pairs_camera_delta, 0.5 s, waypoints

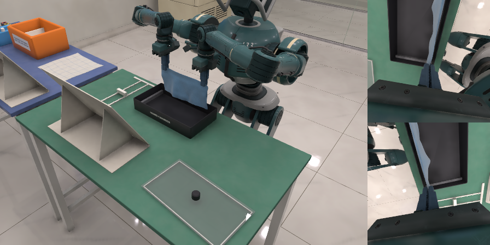R -82 -248 1359, 0 80 60, -64 46 -61, 2. L 84 -164 1252, -1 80 60, 67 -44 60, 3. Base. Camera 1649, 1 -80 -60

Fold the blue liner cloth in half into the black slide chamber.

R: position x=-2 y=-1 z=-2 rotation rx=+0.1 ry=-0.1 rz=+0.1 grip=-1 | L: position x=+0 y=+1 z=-1 rotation rx=-0.2 ry=+0.2 rz=-0.3 grip=-3 | base forward=+0 left=+0 turn_left=+0.0
